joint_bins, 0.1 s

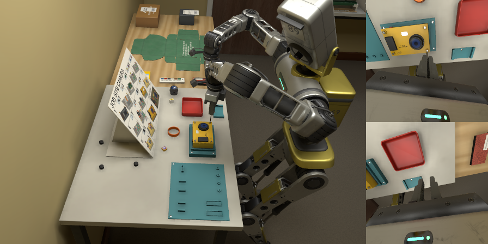R joints 103 69 -100 123 -85 89 -126, 360 -271 123, 0 0 -100, 0 -100 0, 16. L joints 121 2 -116 101 119 -63 66, 351 -44 124, 0 0 -100, -32 -95 0, 2. Torso joints 378. Base. Camera 476 947 942, 0 -75 -67, -100 -3 4

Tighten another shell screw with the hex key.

128 128 128 128 128 128 128 37 133 125 123 128 135 133 170 0 128 128 128 128
